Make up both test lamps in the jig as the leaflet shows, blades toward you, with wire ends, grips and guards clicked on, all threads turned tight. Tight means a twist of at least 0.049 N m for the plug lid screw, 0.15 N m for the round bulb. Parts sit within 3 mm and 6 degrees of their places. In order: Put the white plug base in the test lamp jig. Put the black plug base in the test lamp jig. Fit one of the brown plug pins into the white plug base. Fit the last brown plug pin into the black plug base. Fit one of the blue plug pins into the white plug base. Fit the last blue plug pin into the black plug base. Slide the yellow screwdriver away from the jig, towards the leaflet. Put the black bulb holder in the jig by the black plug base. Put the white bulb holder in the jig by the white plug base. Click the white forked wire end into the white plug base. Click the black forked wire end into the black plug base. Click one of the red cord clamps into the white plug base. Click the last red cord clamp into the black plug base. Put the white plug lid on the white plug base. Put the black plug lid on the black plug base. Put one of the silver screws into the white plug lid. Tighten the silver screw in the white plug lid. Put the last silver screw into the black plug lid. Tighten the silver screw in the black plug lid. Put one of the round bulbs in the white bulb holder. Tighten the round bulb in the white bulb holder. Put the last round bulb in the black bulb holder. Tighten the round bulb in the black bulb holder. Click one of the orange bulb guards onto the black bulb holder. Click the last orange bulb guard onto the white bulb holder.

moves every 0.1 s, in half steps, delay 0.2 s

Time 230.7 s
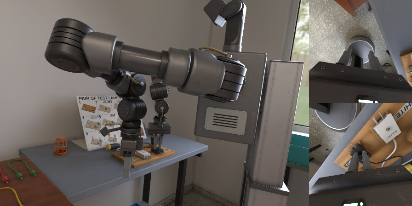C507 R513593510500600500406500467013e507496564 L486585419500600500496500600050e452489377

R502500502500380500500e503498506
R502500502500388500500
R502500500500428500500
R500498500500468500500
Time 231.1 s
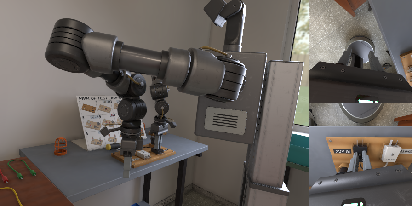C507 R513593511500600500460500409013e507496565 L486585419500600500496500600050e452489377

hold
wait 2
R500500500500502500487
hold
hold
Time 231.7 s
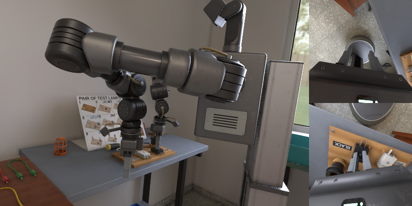C507 R513593511500600500482500402013e507496565 L486585419500600500496500600050e452489377

hold
R500500500500524500500
R500500500500568500500
R500500500500604500500
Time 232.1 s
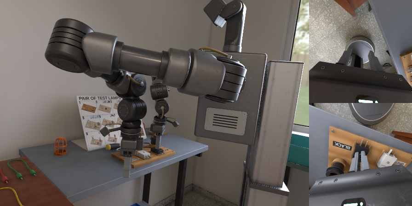C507 R513593511500600500481500402006e507496565 L486585419500600500496500600050e452489377

R500500502500618500500e499496496
R498500502500618500500
R498500502500618500500
R498500502500620500500e500494500
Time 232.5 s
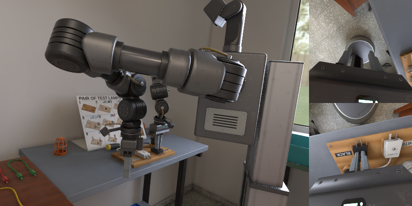C507 R513593511500600500428500430006e507496565 L486585419500600500496500600050e452489377

R500500502500620500500
R500500502500618500500
R500502502502618500500
R500502502502618500500e498494498
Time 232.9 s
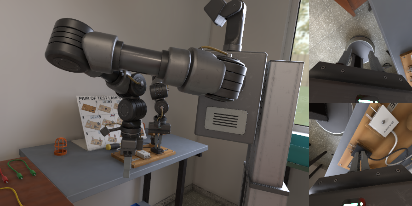C507 R513593511500600500400500505006e507495565 L486585419500600500496500600050e452489377

R500502504502620500500
R500500504500620500500
R500500504500620500500
R501502504502620500500e497492496
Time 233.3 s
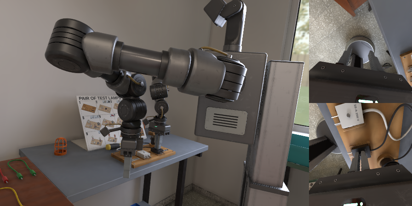C507 R513593511500600500436500577006e507495565 L486585419500600500496500600050e452489377

R501502504502618500500
R502502502502620500500
R502502502502620500500
R502502502502620500500e495494493
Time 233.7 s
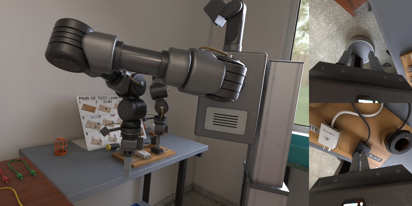C507 R513593511500600499513501599006e507494565 L486585419500600500496500600050e452489377

R504500502500620498500
R504500502500618498500
R504502500500620498500
R504502500500618498500e497494494
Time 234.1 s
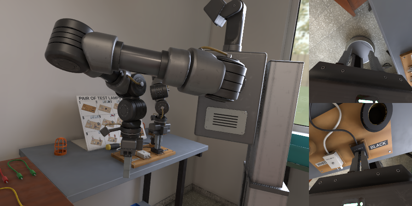C507 R513593511500600500582500557006e507494564 L486585419500600500496500600050e452489377

R504500500500618498500
R504500500500618498500
R502500498502620498500
R502502500502620498500
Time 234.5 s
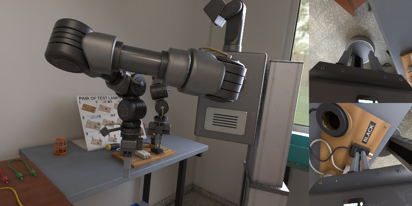C507 R513593511500600499598500478006e507493564 L486585419500600500496500600050e452489377

R500500498500618500500e497496494
R500500500500594500500
R500500500500550500500
R500500500500516500500
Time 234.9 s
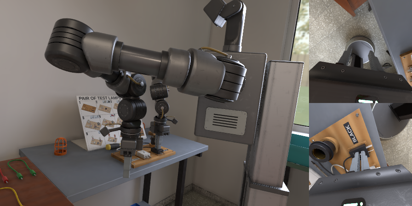C507 R514593511500600500549500413006e506493563 L486585419500600500496500600050e452489377

hold
hold
R502500500500500500510
R502500500500500500507
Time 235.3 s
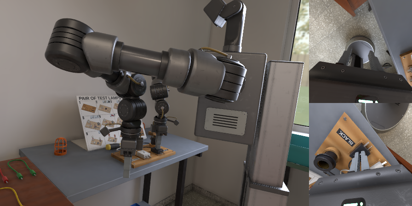C507 R513593511500600500529500404006e506493563 L486585419500600500496500600050e452489377

hold
hold
R500500500500492500500
R500500500500454500500
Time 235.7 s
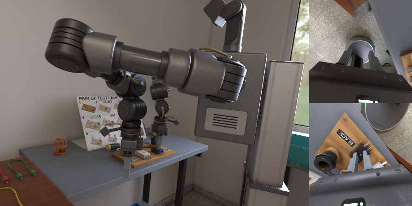C507 R514593511500600500529500404013e506493563 L486585419500600500496500600050e452489377

R500500500500412500500e500502500
R500500502500386500500
R500500502500382500500e501498504
R500500502500380500500
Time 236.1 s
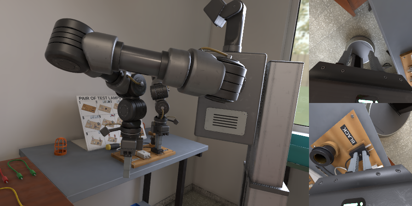C507 R514593511500600500556500417013e506493563 L486585419500600500496500600050e452489377

R500500500500380500500
R500500500500382500500
R500500502500382500500e502500502
R500500502500382500500
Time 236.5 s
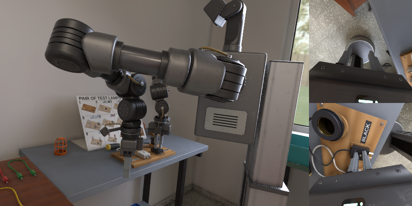C507 R514593511500600500599500485013e507494564 L486585419500600500496500600050e452489377

R500500502500380500500
R498498500500380500500e501502504
R498500500500380500500
R498500500500382500500e500496502
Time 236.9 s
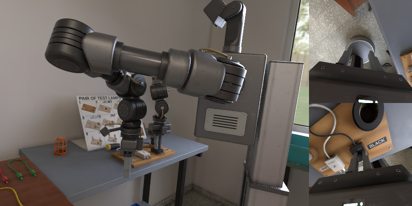C507 R514593512500600500578500562013e507494564 L486585419500600500496500600050e452489377

R500500500500382500500
R498500500500380500500
R500500500498380500500
R500500500498382500500e503504504
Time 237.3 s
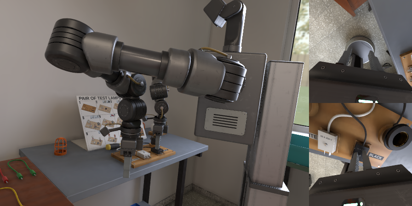C507 R513593512500600500507500600013e507494564 L486585419500600500496500600050e452489377

R500500500500380500500
R500500498500380502500
R500500498500382500500e500498502
R500500498500380500500
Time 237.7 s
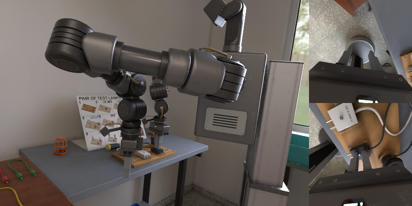C507 R513593512500600500431500572013e507495565 L486585419500600500496500600050e452489377

R500498500500380500500
R502500498500380500500
R500500500500380500500e500500500
R500500500500382500500
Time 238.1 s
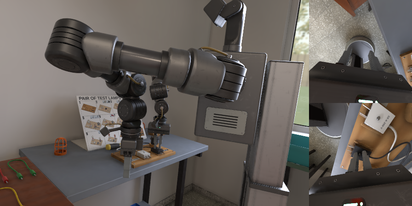C507 R513593511500600500401500488013e507496565 L486585419500600500496500600050e452489377

R500498500500380500500
R502498498500380500500
R502500500500388500500e500502500
R502502500500426500500
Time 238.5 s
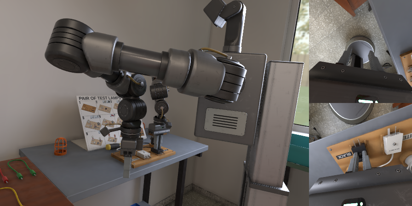C507 R513593511500600500434500425013e507496565 L486585419500600500496500600050e452489377

hold
hold
hold
R500498500500500500487
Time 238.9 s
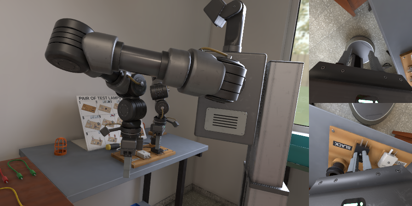C507 R513593511500600500481500402013e507497565 L486585419500600500496500600050e452489377

hold
hold
hold
R500500500500526500500
R500500500500570500500
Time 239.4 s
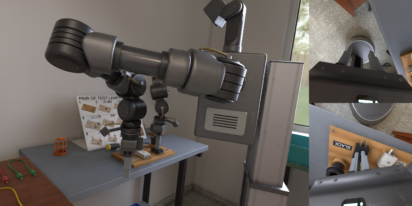C507 R513593511500600500481500402006e507496565 L486585419500600500496500600050e452489377

R500500500500604500500e500496500
R500500500500618500500
R500500500500618500500
R500500500500620500500e500496500
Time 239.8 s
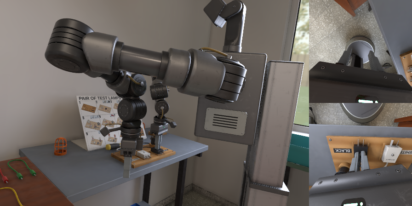C507 R513593511500600500444500417006e507496565 L486585419500600500496500600050e452489377

R500500502500618500500
R500500502500620500500
R500500500500620500500e498492498
R500500500500620500500
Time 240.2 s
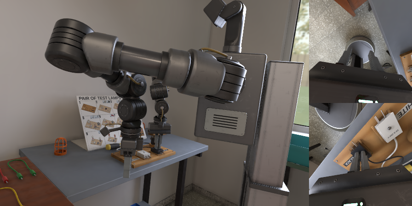C507 R513593511500600500400500494006e508496565 L486585419500600500496500600050e452489377

R500500500500620500500
R502500500500620500500
R500498502502620500500
R500498500502618500500e495492491
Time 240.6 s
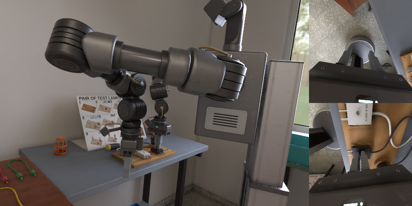C507 R513593511500600500422501562006e507495565 L486585419500600500496500600050e452489377

R500500500500620500500
R502500500500620500500
R502500500500618500500e498494498
R500500500500618500500
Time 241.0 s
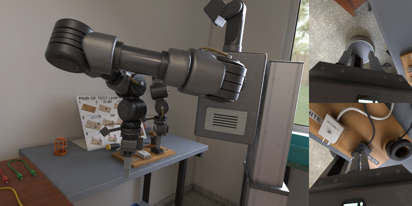C507 R513593511500600500504500600006e507495565 L486585419500600500496500600050e452489377

R500500500500618498500
R500500500500618498500
R502500500500618500500e497492494
R502498500500620500500
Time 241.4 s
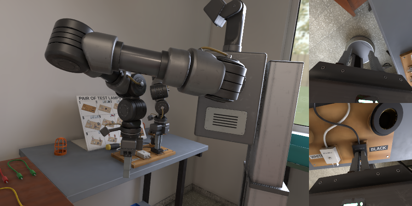C507 R513593511500600500569500572006e507494564 L486585419500600500496500600050e452489377

R500498500500620498500
R500500500500622498500
R500500500500620500500
R500500500500618500500e497492494
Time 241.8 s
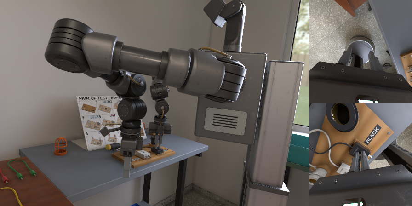C507 R513593511500600500599500488006e507493564 L486585419500600500496500600050e452489377

R500500500500620498500
R500500500500620498500
R500500500500596500500
R500498500500550500500
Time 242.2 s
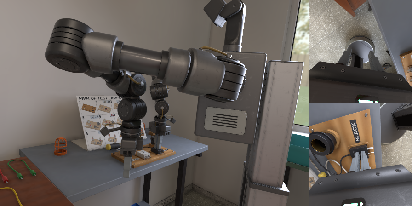C507 R513593511500600500566500425006e506492563 L486585419500600500496500600050e452489377

hold
hold
hold
R500500500500500500510
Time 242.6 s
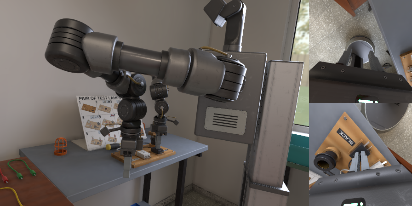C507 R513593511500600500529500404006e507492563 L486585419500600500496500600050e452489377

R500500500500500500507
hold
hold
R502500500500474500500
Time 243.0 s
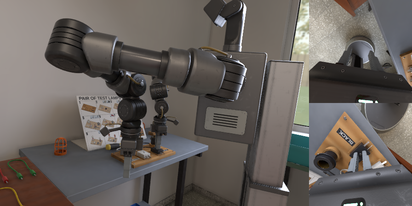C507 R513593511500600500529500404013e507492563 L486585419500600500496500600050e452489377

R502500500500432500500
R502500500500396500500e499500496
R500500500500382500500
R500500500500382500500
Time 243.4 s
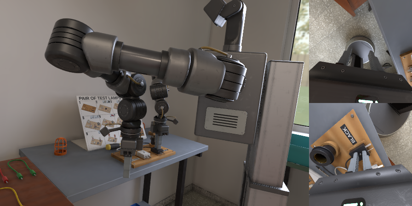C507 R513593511500600500564500423013e507493563 L486585419500600500496500600050e452489377

R500500500500382500500e500504500
R500500500500382500500
R500500500500382502500
R502500500500382500500e500498502
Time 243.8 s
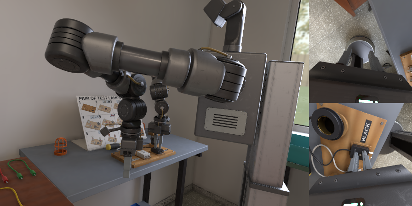C507 R513593511501600500599500485013e507493563 L486585419500600500496500600050e452489377

R502500500500380500500
R500500500500380500500
R500500500500380500500
R500500502500380500500e502504502
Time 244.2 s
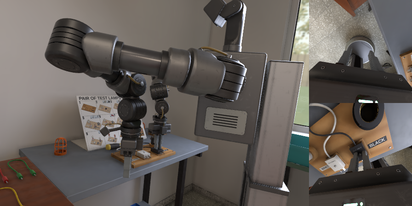C507 R514593511500600500579500562013e507493563 L486585419500600500496500600050e452489377

R500500502500382500500
R500500500500382500500e501502504
R500500500500382500500
R500500500500382500500e501502504
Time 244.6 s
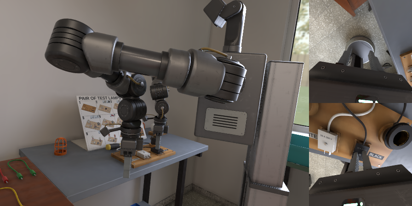C507 R513593512500600500507499600013e507494564 L486585419500600500496500600050e452489377

R500500500500382500500
R500500500500380500500e501500504
R500500500500382500500
R500500500500382500500e501500504
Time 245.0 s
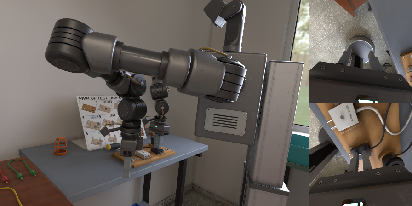C507 R513593511500600501431500573013e507495564 L486585419500600500496500600050e452489377

R500500500500382500500
R500500500500382500500
R500500500500380500500e500500500
R500500500500382500500
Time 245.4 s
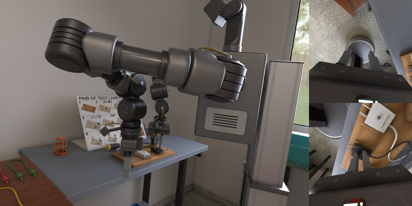C507 R513593511500600500400500499013e507496564 L486585419500600500496500600050e452489377

R500500500500380500500
R500500500500382500500
R500498500500382500500e500502498
R502500498500406498500
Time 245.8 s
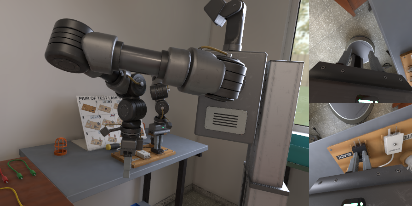C507 R513593511500600500433500426013e507496565 L486585419500600500496500600050e452489377

R502500498500450498500
R500498500500484500500
R500500500
hold
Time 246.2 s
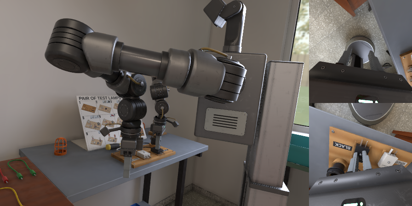C507 R513593511500600500480500402013e508497565 L486585419500600500496500600050e452489377

R500500500500500500487
hold
hold
hold
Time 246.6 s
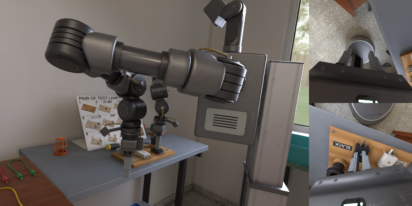C507 R513593511500600500480500402007e508497565 L486585419500600500496500600050e452489377

R500500500500508500500
R500500500500546500500
R500500500500590500500e500494500
R500500500500614500500
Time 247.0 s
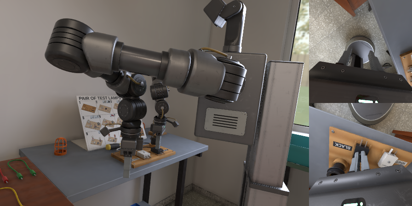C507 R513593511500600500469500405006e508497565 L486585419500600500496500600050e452489377

R500500500500618500500
R500500500500618500500e500496500
R500500500500620500500
R500500500500620500500
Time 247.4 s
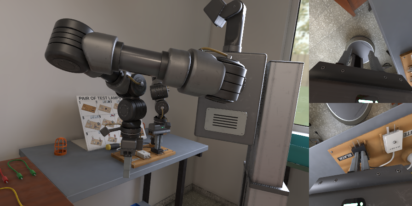C507 R513593511500600500415500447006e507496565 L486585419500600500496500600050e452489377

R500500500500620500500e499498496
R500500500500618500500
R502500500500620500500
R502500500500620500500e498494498
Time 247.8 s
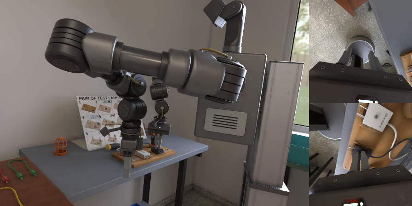C507 R513593511500600500407500536006e507496565 L486585419500600500496500600050e452489377

R502500500500620500500
R500500500502618500500
R500502500500620498500
R500500500500618500500e498494498
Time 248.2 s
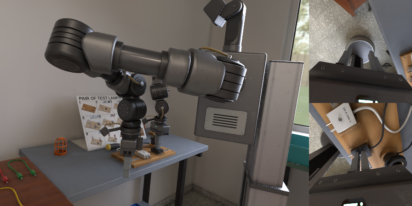C507 R513593511500600500455500589006e507495564 L486585419500600500496500600050e452489377

R500500500500620500500
R500500500500620500500
R500500500500620498500e499498496
R500500500500618500500
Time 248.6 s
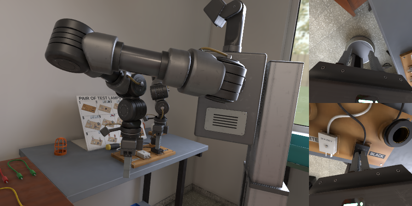C507 R513593511500600500535500594006e507494564 L486585419500600500496500600050e452489377

R500500500500618500500
R500500500500618500500e498492498
R500500500500620500500
R500500500500618500500
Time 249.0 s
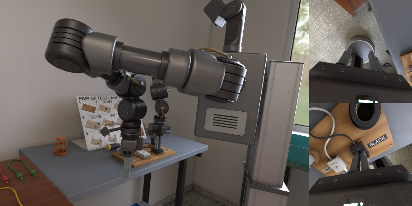C507 R513593511500600500593500538006e507494564 L486585419500600500496500600050e452489377

R502500500500618500500
R500500500500618498500
R500500500500618500500e498494498
R500500500500620500500
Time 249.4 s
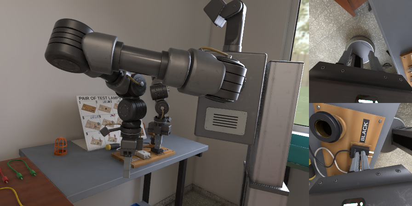C507 R513593511500600500591500458006e507493563 L486585419500600500496500600050e452489377

R500500500500610500500
R500500500498572500500
hold
R500500502500506500500
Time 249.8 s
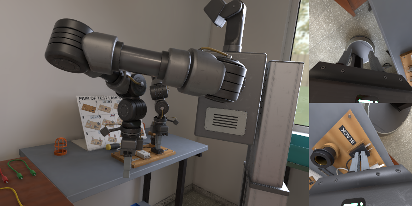C507 R513593511500600500535500406006e506493563 L486585419500600500496500600050e452489377

hold
R500500500
hold
R500500500500500500510
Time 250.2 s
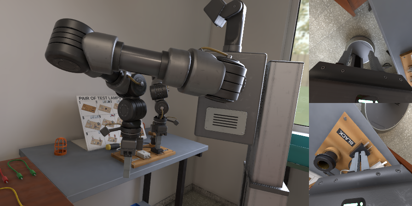C507 R513593511500600500528500404006e507493563 L486585419500600500496500600050e452489377

R500500500500500500507
hold
hold
R500500500500476500500e498492498
